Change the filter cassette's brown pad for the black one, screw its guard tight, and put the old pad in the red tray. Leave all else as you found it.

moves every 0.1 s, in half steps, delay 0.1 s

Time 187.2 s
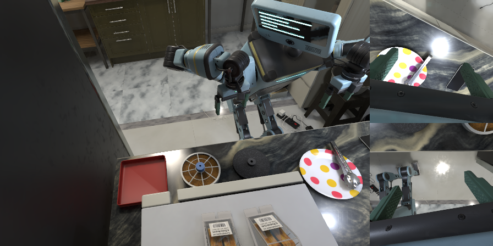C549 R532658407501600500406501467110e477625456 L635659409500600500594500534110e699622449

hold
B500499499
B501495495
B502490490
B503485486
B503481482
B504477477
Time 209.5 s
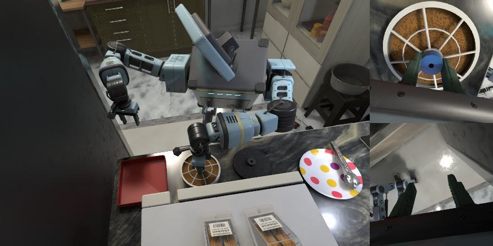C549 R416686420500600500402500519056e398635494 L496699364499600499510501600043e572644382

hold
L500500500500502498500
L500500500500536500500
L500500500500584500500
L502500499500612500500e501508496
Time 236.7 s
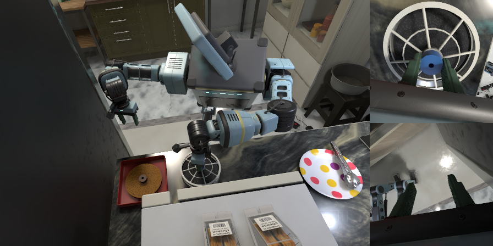C549 R415687421500600500402500519056e391657490 L497695364500600500515500599034e572644382

L500504502
L500508502e498494501
L500512500e498500500
L500512500e502504499
L500510500
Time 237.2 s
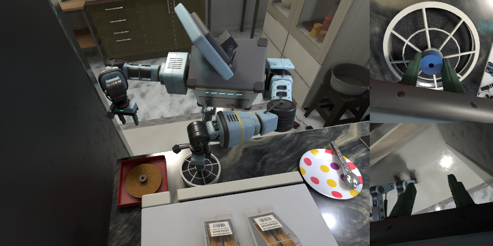C549 R415687421500600500402501519056e391656490 L496697364500600500515500599034e572644382

L500504500
hold
hold
L500504500
L500510500500508500500
L500508500500550500500
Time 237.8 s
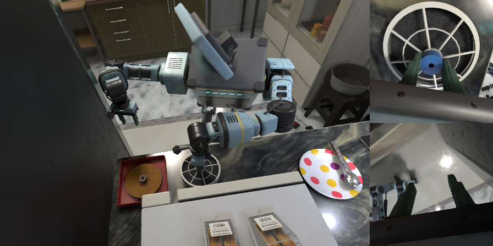C549 R415687421500600500402501519056e391656490 L496698364500600500516500599034e572645382

L500504500500594500500
L500504498500614500500e499514496
L500502498500620500500
L500502498500620500500e497510497
L500502498500620500500
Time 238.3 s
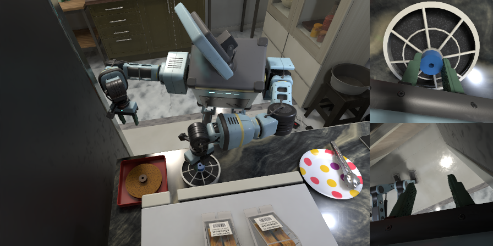C549 R415687421501600500402501519056e391657490 L496699364500600500593500538034e572648381

L500502498500620498500e498508500
L500502498500620498500
L500504498500620498500
L500504500500618498500e496510499
L500504500500618498500
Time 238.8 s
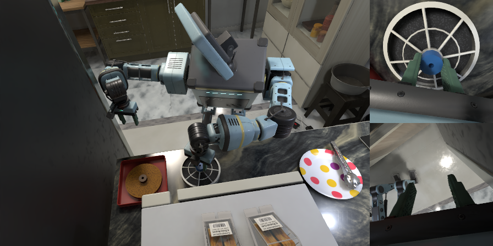C549 R415687421500600500402500519056e391656490 L497699364500600500574500433034e572651380

L500504500500620498500e500508500
L500504500500620498500
L498504500500620498500e498504500
L498504500500616498500
L500504500500614500500
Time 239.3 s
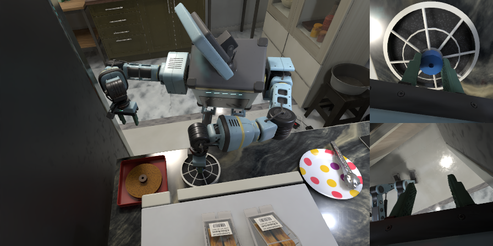C549 R415687421500600500402500519056e391657490 L497699364500600500473500404034e572653380

L500504502500614500500e500506498
L500504502500614500500
L500504502500614500500
L500504502500614500500e498502500
L500504502500614500500
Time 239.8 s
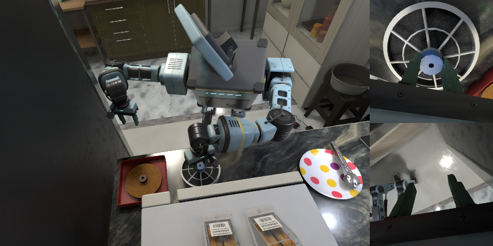C549 R414687421500600500402501519056e391657490 L496699364500600500403500478034e572654380

L500504502500614500500
L500504502500614500500
L500504502500614500500e498500500
L500502502500610500500
L501502502500602500500
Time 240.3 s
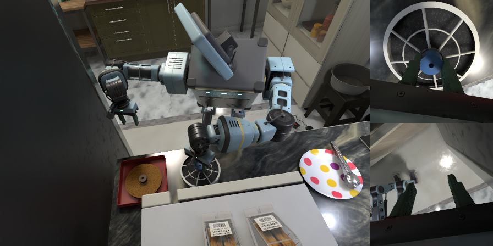C549 R415687421500600500402500519056e391656490 L496699364500600500426500567034e571655380

L501500502500576500500
L502500500500538500500
hold
L500500500
hold
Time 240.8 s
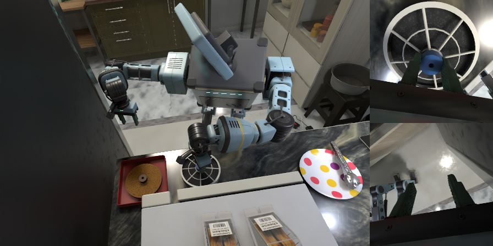C549 R415687421500600500402501519056e391656490 L496699364500600500463500593034e571656380

L500500500500498500516
hold
hold
hold
L500500500500474500500
L500500500500430500500e502494500
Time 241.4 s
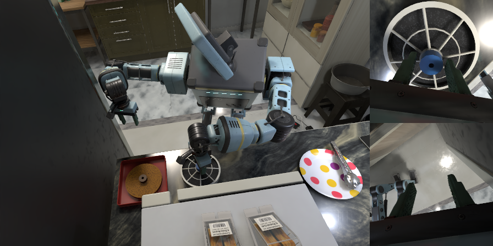C549 R415687421500600500402501519056e391656490 L496699364500600500462500592050e571656380

L500500500500398500500
L500500500500388500500
L500500500500386500500e502492500
L500500500500386500500
L500498500500386500500
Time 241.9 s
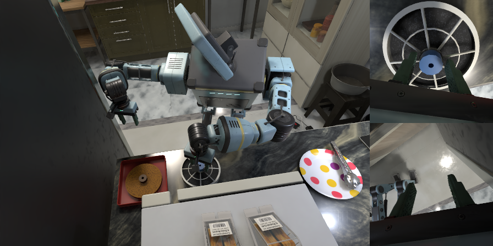C549 R415687421501600500402501519056e391657490 L496699364500600500402500520050e572655380

L500500502500386500500e502494500
L500502500500386498500
L500500498500386498500
L500498500500386500500e498490501
L500500502498386500500
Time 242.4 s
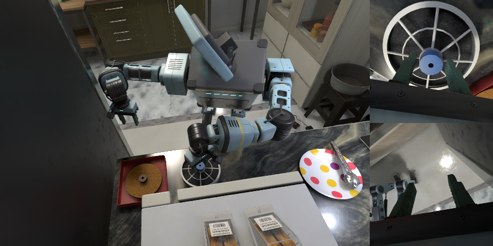C549 R414687421501600500402501519056e391657490 L496699364500600500435500424050e571653380

L500500500498386500500
L500504500500384500500e500498500
L500500500500382500500
Re500500500 L502498500500380500500e502490500
L500500500500380500500
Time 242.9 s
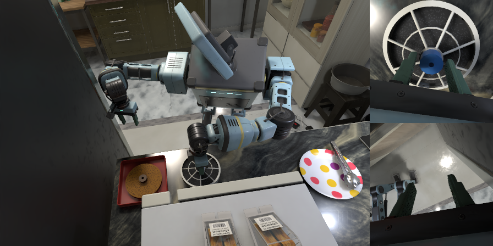C549 R414687421500600500402501519056e391656490 L496699364500600500527500404050e571652380

L500498500500380500500e501488502
L500500500500382500500
L500500500500382500500
L500500500500382500500e500488502
L500500500500402500500
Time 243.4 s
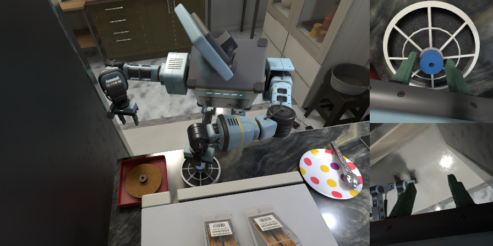C549 R415687421500600500402501519056e391657490 L496699364500600500600500493050e572649381

L500498500498428500460
L500500500500458500460
L500500500500484500460
hold
L500500500500506500500
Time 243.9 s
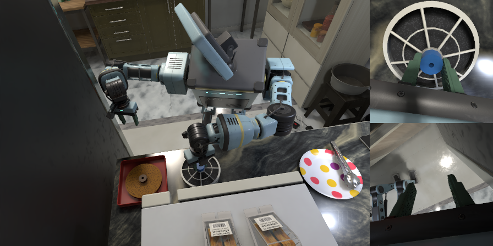C549 R415687421500600500402500519056e391657490 L496699364500600500592500538034e572648381

L500502500500546500500
L500504500500592500500e500508498
L500504500502614500500
L500504500502620500500
L500504500502620500500e502510499
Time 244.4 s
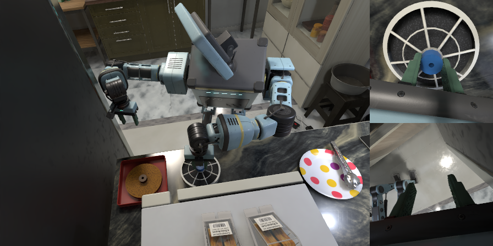C549 R415687421500600500402501519056e391656490 L496699364500600500596500472034e572651381

L500504500502620500500
L500504500502620500500e500508498
L500504500502620500500
L500504500502618499500
L500504500502616499500e498506500
